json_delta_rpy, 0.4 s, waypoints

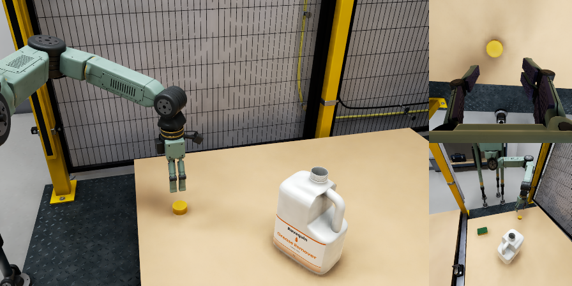R 619 184 306, -1 -1 -100, 5 -100 1, 72. Camera 533 -704 953, 19 84 -51, 97 -23 0

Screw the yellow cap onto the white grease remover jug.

{"arm": {"position": {"x": 10.0, "y": 16.5, "z": -79.4}, "rotation": {"roll": 0.3, "pitch": -0.4, "yaw": 1.7}}}
